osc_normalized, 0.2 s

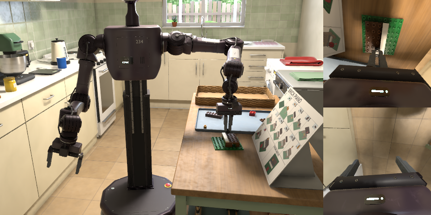R 529 -302 -16, -1 -27 -96, 8 96 -27, 110. L 379 438 68, 0 0 -100, -7 -100 0, 8. Base. Camera 1653 50 623, -94 6 -33, 6 100 -2

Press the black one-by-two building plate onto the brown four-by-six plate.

[0.000, 0.000, 0.000, 0.000, 0.000, 0.000, -1.00, 0.009, -0.003, -0.020, 0.000, 0.000, 0.000, 0.99, 0.000, 0.000, 0.000]
